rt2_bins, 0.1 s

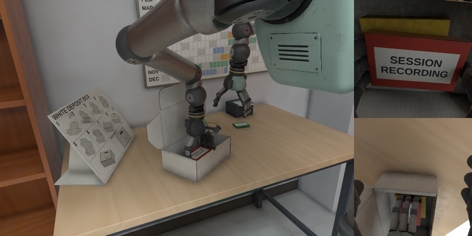R 499 -179 173, 13 5 -99, -93 -35 -14, 125, tips 0 -72 144, 23 70 146, 0 71 146, -23 71 146. L 472 25 41, -1 -1 -100, -29 96 -1, 105, tips 0 65 145, 23 -58 146, 0 -58 146, -23 -58 146. Base. Camera -210 558 511, 79 -51 -35, -56 -83 -6

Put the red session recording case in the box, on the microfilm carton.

0 128 128 128 128 128 128 3 128 128 128 128 128 128 128 128 128 128 128 128 128 128 128 128 128 128 40 128 128 128 128 128 128 128 128 128 128 128 128 128 128 128
